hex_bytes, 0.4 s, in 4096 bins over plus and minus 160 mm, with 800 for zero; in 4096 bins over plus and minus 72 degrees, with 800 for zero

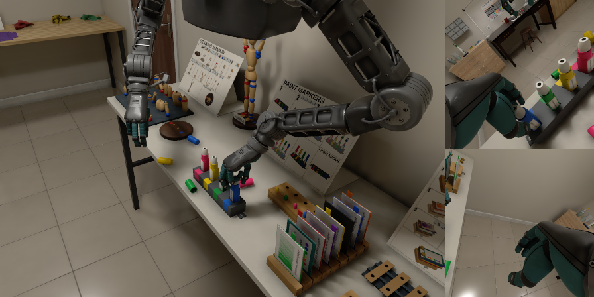R -243 563 923, 0 100 0, -5 0 -100, 40, tips 15 19 125, 23 74 125, 6 75 125, -10 40 66. L 45 673 844, 0 100 1, 95 0 30, 35, tips 15 -22 124, 24 -71 125, 6 -72 125, -10 -40 65. Base. Camera 1585, 1 54 84, 100 -1 0

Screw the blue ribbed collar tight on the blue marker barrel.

80080080080080080093C8008008008008008008008008008008008008007F37FA7FF80128DA38800800800800800800800800800800800800800800800
